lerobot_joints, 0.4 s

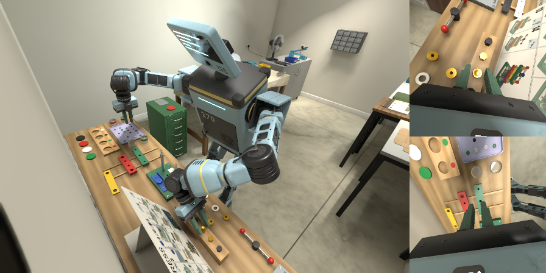R joints 109 68 -74 118 95 -103 -34, 416 -342 221, -1 -1 -100, -99 10 1, 15. L joints 116 28 -120 93 -102 100 -19, 495 288 61, -4 65 -76, 100 6 0, 32. Torso joints 444. Base. Camera 804 539 761, -62 -54 -58, -68 73 5
{"right_j1.pos": 109.3, "right_j2.pos": 68.0, "right_j3.pos": -73.7, "right_j4.pos": 117.8, "right_j5.pos": 95.4, "right_j6.pos": -103.5, "right_j7.pos": -33.9, "right_grip.pos": 14, "left_j1.pos": 116.2, "left_j2.pos": 27.6, "left_j3.pos": -120.3, "left_j4.pos": 93.4, "left_j5.pos": -102.5, "left_j6.pos": 99.6, "left_j7.pos": -19.5, "left_grip.pos": 29, "t1.pos": 443.5, "forward.pos": 0.0, "left.pos": 0.0, "turn_left.pos": 0.0}

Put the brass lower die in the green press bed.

{"right_j1.pos": 109.3, "right_j2.pos": 68.0, "right_j3.pos": -73.7, "right_j4.pos": 117.8, "right_j5.pos": 95.4, "right_j6.pos": -103.5, "right_j7.pos": -33.9, "right_grip.pos": 14, "left_j1.pos": 115.6, "left_j2.pos": 27.4, "left_j3.pos": -120.5, "left_j4.pos": 92.8, "left_j5.pos": -102.8, "left_j6.pos": 99.1, "left_j7.pos": -19.5, "left_grip.pos": 12, "t1.pos": 443.5, "forward.pos": -0.1, "left.pos": 0.0, "turn_left.pos": 0.0}
